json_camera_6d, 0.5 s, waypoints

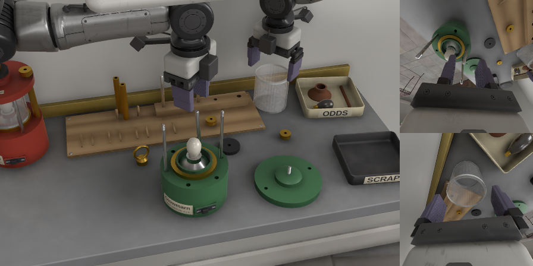R 170 -156 1229, 0 76 65, 80 39 -46, 94. L -16 -70 983, 1 76 65, 53 -55 64, 42. Base. Camera 786, 0 -76 -65
{"right": {"position": [0.170, -0.156, 1.229], "rotation": [0.603, -0.518, 0.607, 0.798, 0.391, -0.459], "gripper": 0.094}, "left": {"position": [-0.016, -0.070, 0.983], "rotation": [-0.847, -0.341, 0.407, 0.531, -0.554, 0.641], "gripper": 0.042}, "base": [0.000, 0.000, 0.000]}

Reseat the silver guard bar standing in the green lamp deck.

{"right": {"position": [0.171, -0.157, 1.229], "rotation": [0.603, -0.518, 0.607, 0.798, 0.391, -0.459], "gripper": 0.094}, "left": {"position": [-0.003, -0.040, 1.008], "rotation": [-0.939, -0.221, 0.262, 0.343, -0.617, 0.708], "gripper": 0.008}, "base": [0.000, 0.000, 0.000]}
